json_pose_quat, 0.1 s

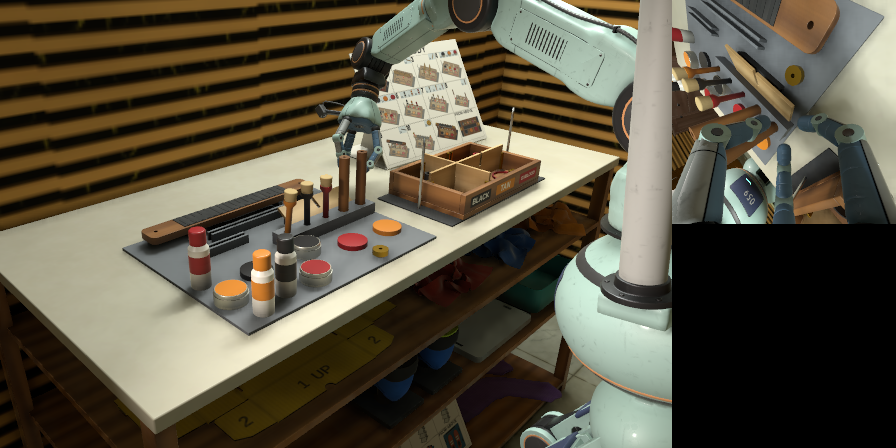R 566 17 84, -28 53 -80, -7 -84 -53, 36, tips 0 -26 147, 22 13 146, -22 13 147. Base. Camera -285 911 527, 64 -64 -43, -70 -71 2
{"arm": {"position": [0.566, 0.017, 0.084], "rotation": [0.280, -0.949, -0.007, 0.144], "gripper": 0.036, "thumb": [0.000, -0.026, 0.147], "index": [0.022, 0.013, 0.146], "middle": [-0.022, 0.013, 0.147]}, "base": [0.000, 0.000, 0.000]}

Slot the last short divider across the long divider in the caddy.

{"arm": {"position": [0.573, 0.018, 0.067], "rotation": [0.322, -0.933, 0.000, 0.159], "thumb": [0.000, -0.026, 0.146]}}
